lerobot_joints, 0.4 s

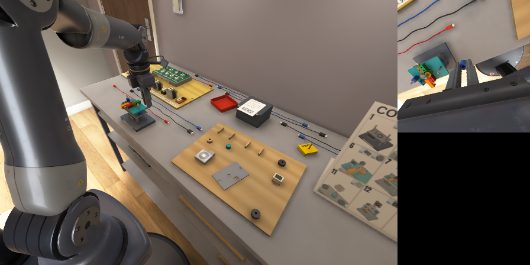R joints -27 27 82 0 71 43, 459 201 151, 0 -1 -100, -28 -96 0, 13. Torso joints 438. Base. Camera 99 -297 522, 60 44 -67, 59 -81 0
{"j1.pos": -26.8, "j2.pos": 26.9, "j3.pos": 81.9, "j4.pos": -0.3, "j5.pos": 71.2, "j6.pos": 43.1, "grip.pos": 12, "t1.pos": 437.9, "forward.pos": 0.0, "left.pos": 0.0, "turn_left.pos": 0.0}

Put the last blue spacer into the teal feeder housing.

{"j1.pos": -33.9, "j2.pos": 32.7, "j3.pos": 73.7, "j4.pos": 0.2, "j5.pos": 73.4, "j6.pos": 52.2, "grip.pos": 6, "t1.pos": 437.9, "forward.pos": 0.0, "left.pos": -0.1, "turn_left.pos": 0.0}
